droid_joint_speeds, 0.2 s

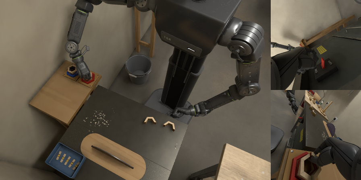R joints 22 81 -63 87 138 -41 -102, 369 -418 949, 5 3 -100, 40 91 5, 0, tips 13 31 104, 14 47 106, 6 38 52, -9 36 47, -18 35 43. L joints -16 29 -53 64 15 46 -85, 247 117 780, 96 -14 -26, 14 99 0, 0, tips 28 -65 79, 24 -92 102, 4 -33 53, -8 -31 49, -19 -31 46. Torso joints 914. Base. Camera 691 181 1878, -39 -30 -87, -58 81 -2

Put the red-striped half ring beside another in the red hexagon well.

[-0.01, -0.02, 0.01, -0.07, 0.02, -0.04, -0.04, 1.00, 0.000, 0.000, 0.000, 0.000, 0.000, 0.000, 0.000, 0.000, 0.000, 0.000, 0.000, 0.000, 0.000, 0.000, 0.000, 0.00, 0.00, 0.00, 0.00, 0.00, 0.00, 0.00, 1.00, 0.000, 0.000, 0.000, 0.000, 0.000, 0.000, 0.000, 0.000, 0.000, 0.000, 0.000, 0.000, 0.000, 0.000, 0.000, 0.000, 0.000, 0.000, 0.00]
